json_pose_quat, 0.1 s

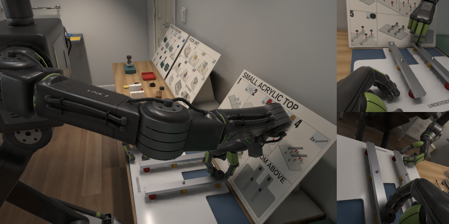R 500 -251 60, 1 2 -100, -76 65 1, 22, tips 15 27 124, 24 65 126, 7 64 125, -10 40 66, -22 39 59. L 288 -82 28, 1 -71 -70, -100 0 -1, 20, tips 15 -29 124, 24 -64 125, 6 -65 125, -10 -40 66, -21 -39 60. Base. Camera 232 -746 544, 21 86 -47, 97 -23 0
{"right": {"position": [0.500, -0.251, 0.060], "rotation": [0.010, -0.421, 0.907, 0.009], "gripper": 0.022, "thumb": [0.015, 0.027, 0.124], "index": [0.024, 0.065, 0.126], "middle": [0.007, 0.064, 0.125], "ring": [-0.010, 0.040, 0.066], "little": [-0.022, 0.039, 0.059]}, "left": {"position": [0.288, -0.082, 0.028], "rotation": [0.270, 0.652, -0.653, 0.274], "gripper": 0.020, "thumb": [0.015, -0.029, 0.124], "index": [0.024, -0.064, 0.125], "middle": [0.006, -0.065, 0.125], "ring": [-0.010, -0.040, 0.066], "little": [-0.021, -0.039, 0.060]}, "base": [0.000, 0.000, 0.000]}

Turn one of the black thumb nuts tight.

{"right": {"position": [0.501, -0.252, 0.059], "rotation": [0.010, -0.389, 0.921, 0.009], "gripper": 0.004, "thumb": [0.019, 0.061, 0.109], "index": [0.021, 0.048, 0.119], "middle": [0.006, 0.049, 0.117], "ring": [-0.010, 0.040, 0.063], "little": [-0.021, 0.039, 0.057]}, "left": {"position": [0.288, -0.082, 0.022], "rotation": [0.271, 0.655, -0.652, 0.268], "gripper": 0.023, "middle": [0.005, -0.070, 0.128]}}
